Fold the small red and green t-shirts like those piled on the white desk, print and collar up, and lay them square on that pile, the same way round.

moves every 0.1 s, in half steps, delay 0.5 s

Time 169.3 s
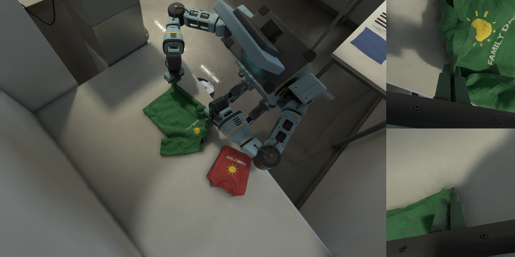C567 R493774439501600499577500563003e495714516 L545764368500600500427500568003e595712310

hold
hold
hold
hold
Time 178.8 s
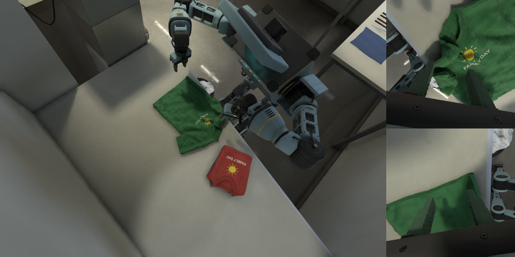C567 R500746448500600500578500562057e501704525 L561746369482598510402482503057e619680305

R486486489500502500505 L489486492498470492505e490480511
R487486491 L491486491499470489500e488482512
R485486492 L492486493499468489500
R484486490 L490486494498468492500
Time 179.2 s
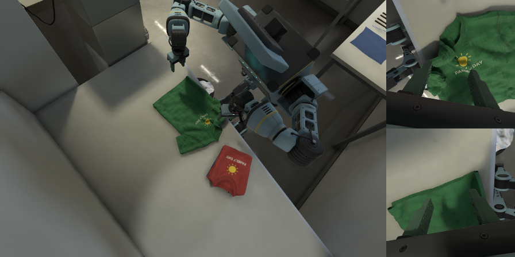C567 R497743447500600500578500562060e499703523 L559743368487599505402488482060e615677308

R487486491500498500504 L490488494498470492504
R489488492 L493490494498474492500
R490490494 L495490494499478494500
R490492494 L496490495500484496500
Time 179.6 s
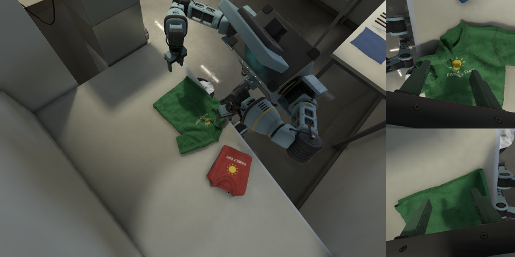C567 R494740445500600500579500561065e498702520 L557740366493600502409495460065e613673310

R493494494 L496494497498490496500
L497498499
hold
hold
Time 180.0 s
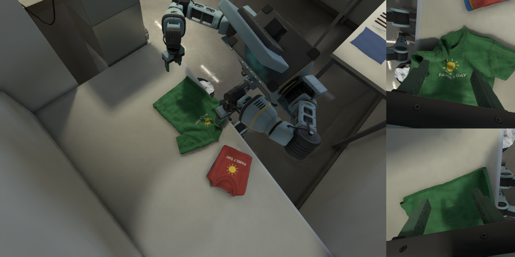C567 R491737443500600500578500562069e497701518 L555737365498600501419499442069e611671312

R503506501 L501504502501504502500
R506512499 L504508503502510504500
R508516498500498500500 L504510505500516504500
R511518499 L504512505499522507497
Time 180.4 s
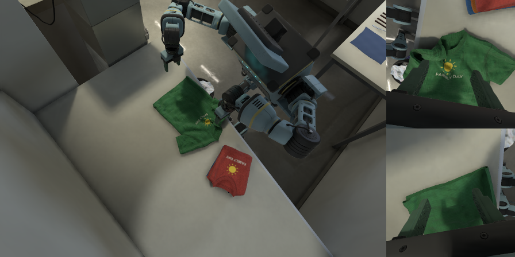C567 R490736442500600500578500562069e497700517 L554736364500600500421500438069e610671313

R511520499500496500500 L504514505499526507500e506504495
R511524499500496500497 L505514506500528509497
R513526498500496500500 L505516506500530509500
R513526498500496500500 L504518509502530508500
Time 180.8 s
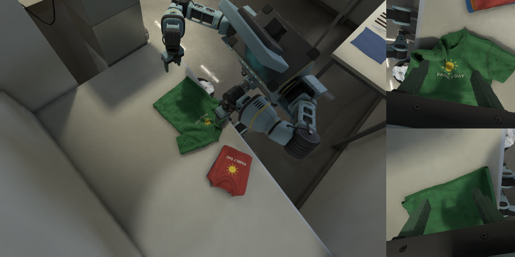C567 R491738442500600500578500563069e497701517 L555738365498600500417498444069e611672312

R513526498500496500500 L506518508502530508500
R513526498500496500497 L506518508500530509496
R513526498500496500500 L505516506500530509500
R513528500e501502502 L506516508500530509497e511510490
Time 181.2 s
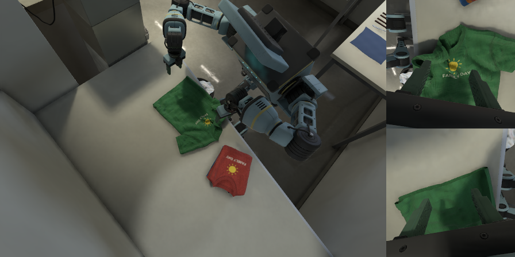C567 R494744442500600500576500565066e497703518 L556741366492600501408493463063e612674311

R513528500500496500500 L506516508501532511500e512510492
R513524498500496500500 L506516508500532509500e509514491
R514526498500496500500 L506518508500530509500e509516491
R514528498500496500496 L506518508500530509496
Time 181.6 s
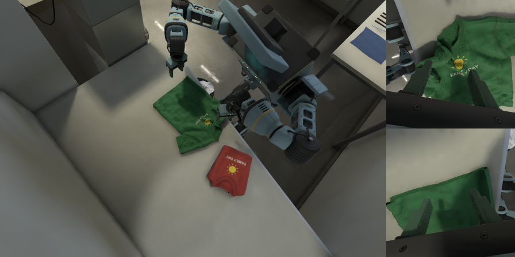C567 R497749441500600500574500567063e497706518 L557745368486599503402487485059e614678308

R513526500500496500500 L506516508500530509500
R513526500500496500496 L506516508500530509500
R513526498500496500500 L508518507502530508500
R513526498500496500500 L506518508502530508495
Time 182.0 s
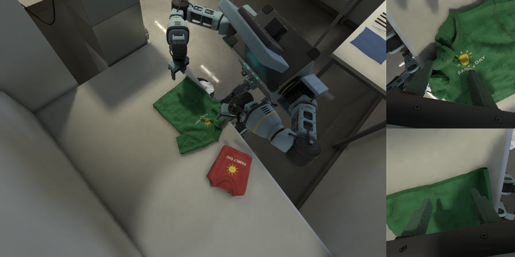C567 R500755441500600500572500569063e497707518 L558749370480598507403480509056e616681307

R513526498500496500500 L507518510500530509500
R513526498500496500497 L507518510500530509500e508514494
R513528498500496500500 L504522509500528509500e506512495
R511530499500496500500 L501526511500526509500
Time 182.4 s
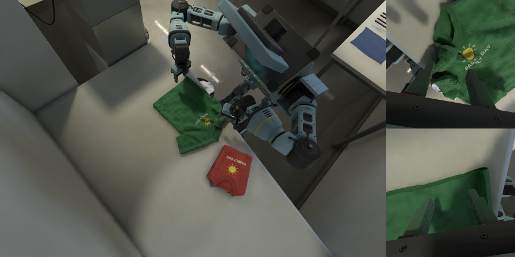C567 R503761441500600500570500571058e498709518 L560753372476596513409473531052e618685304

R506532499 L496534511501516506500
R504534500 L492542511501506502497
R502532499 L488544512500502500497
R500530500 L489542510500500500497
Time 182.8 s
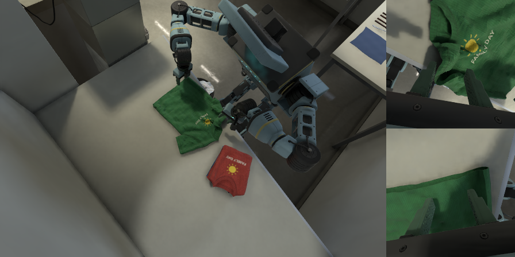C567 R505767441500600500568500573055e498712517 L561757374473595518420468551047e620688303

R498524501 L490534507
R501518502 L492526506
R500510500 L495514504
hold
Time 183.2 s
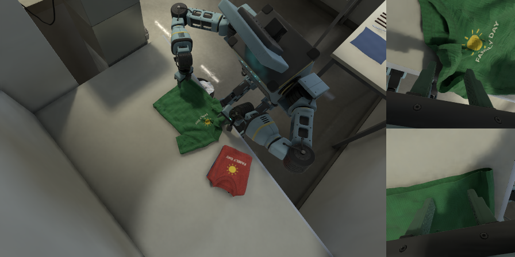C567 R506775440500600500567500574055e498715517 L559767376473594520425466557044e616694303

hold
R500506500500500500490 L499500498500500500496
R500506500500500500490 L499500498500500500490
R500506500500500500490
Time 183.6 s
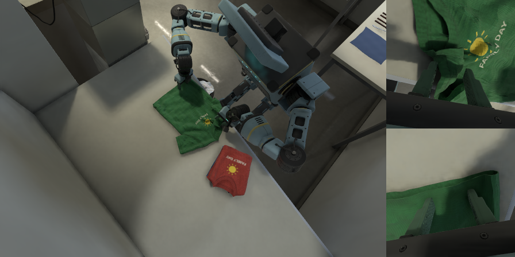C567 R506777441500600500567500574055e498717517 L558772377472594520425466557044e612698304

R501506502499500498490
hold
R500506500500500500504
hold
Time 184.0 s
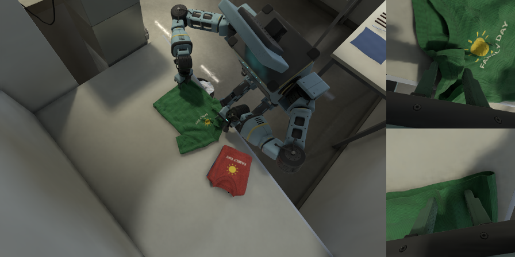C567 R506777440500600500567500574045e498717517 L558772377472594520425466557034e613698304

R501506502500500500490 L498500501500500500494
R501506502500500500490
hold
hold
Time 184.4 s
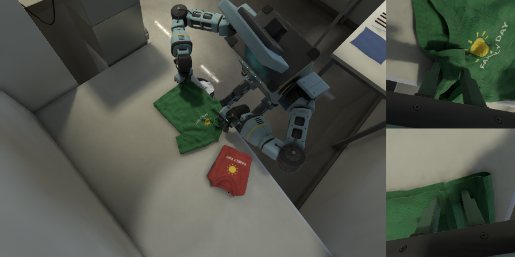C567 R506777440500600500567500574039e498717517 L558772377472594520425466557034e613698304

R500506500502500499490 L500502500500500500490
R500506500502500499490 L500500500500500500490
L500500500500500500504
R501506502500500500503
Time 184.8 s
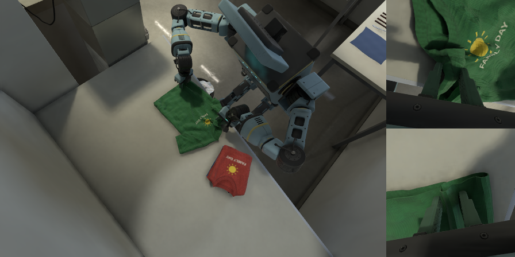C567 R506777440500600500567501574029e498717517 L558772377472594520425466557028e612698304

hold
hold
R499506503500500500490 L500500500500500500490
R499506503500500500490 L500500500500500500490
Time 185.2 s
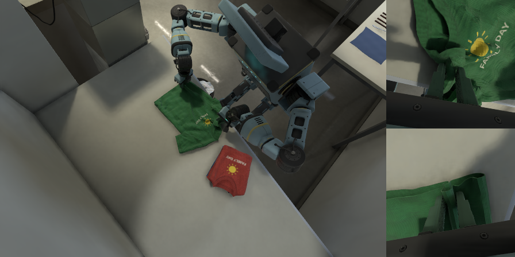C567 R506777440500600500567500574020e498717517 L558772377472594520425466557021e612698304

L500500500500500500497
R500506500500500500503 L498500501500500500504
R500506500500500500494 L498500501500500500494
R501506502502500499493 L499500498500500500492
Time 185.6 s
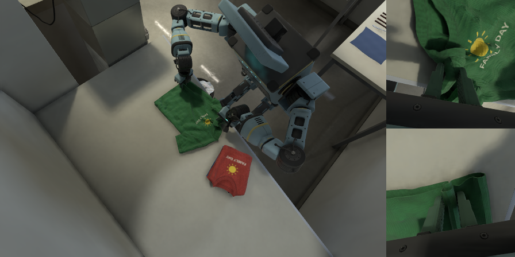C567 R506777440500600500567500574016e498717517 L558772377472594520425466557018e612698304

L499500498502500499492
R500506500500502500495 L500500500502500499495
hold
hold
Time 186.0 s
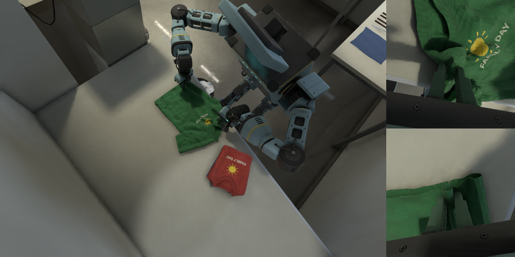C567 R506777440499600500567501574008e498717517 L558772377472594520425466557016e612698304

hold
hold
hold
hold
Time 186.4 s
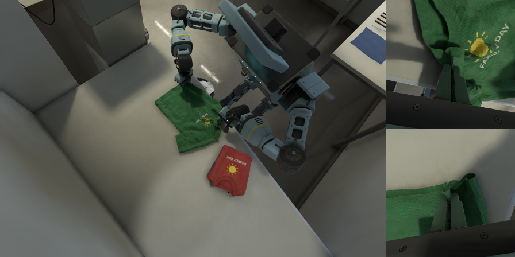C567 R506777440499600500568500574004e498717517 L558772377473594521425465556002e613698304

hold
R499498503 L499492498499502503500
R497490504499504498500 L499484498501506506500
R495482503500506500500 L500476496503510512500e527484492
R494476501500508500500e499486503 L500470496506514517500e540488490
R496470502500510500500e499480503 L501464497505518520500
R493466503500512500500 L500460496506520522500
R491464504500512500500 L500456496507520523500
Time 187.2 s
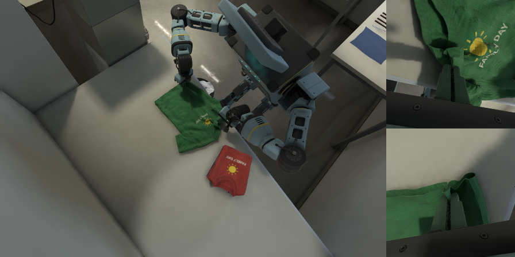C567 R506777441500600500568500573003e498716518 L558770377471593522427464558002e614698304

R490460502500512500500 L499452494507520523500
R487456502500508500500 L497450493508516523500
R484452499498504501500 L493448490508510523500
R482448500499502503500 L492446488508506521500
